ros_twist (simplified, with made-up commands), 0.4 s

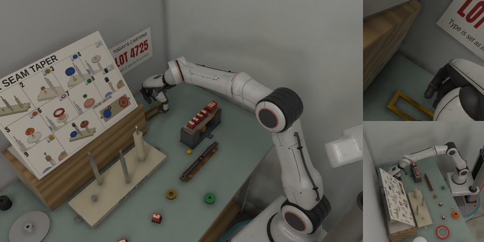R 780 75 29, 2 0 -100, 99 11 2, 30, tips 23 31 157, 23 102 158, 9 62 106, -14 57 94, -30 56 85. Camera -52 585 920, 55 -44 -71, -63 -78 -1

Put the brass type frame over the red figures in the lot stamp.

twist: {linear: {x: 0.000, y: 0.003, z: -0.063}, angular: {x: 0.00, y: 0.00, z: 0.00}}
gripper: {position: 0.030}
thumb: {thumb_x: 0.000, thumb_y: 0.000, thumb_z: 0.000}
index: {index_x: 0.000, index_y: 0.000, index_z: 0.000}
middle: {middle_x: 0.000, middle_y: 0.000, middle_z: 0.000}
ring: {ring_x: 0.000, ring_y: 0.000, ring_z: 0.000}
little: {little_x: 0.000, little_y: 0.000, little_z: 0.000}
